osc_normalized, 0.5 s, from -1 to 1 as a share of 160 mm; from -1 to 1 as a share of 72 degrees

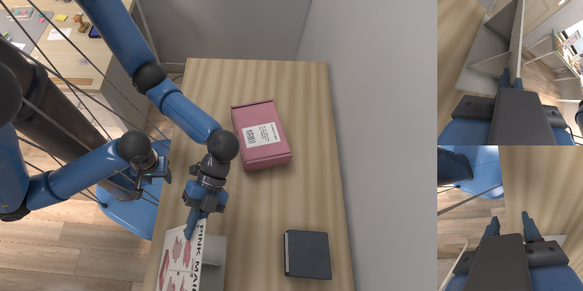R 210 -171 832, 0 0 -100, 100 0 0, 50. L 333 -351 941, -37 -78 -50, -86 9 51, 7. Base. Camera 430 -446 1591, -4 45 -89, 100 -1 -5

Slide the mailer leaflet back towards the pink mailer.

[0.000, 0.000, 0.000, 0.000, 0.000, 0.000, -0.07, 0.054, 0.549, 0.001, 0.000, 0.000, 0.000, 1.00, 0.000, 0.000, 0.000]
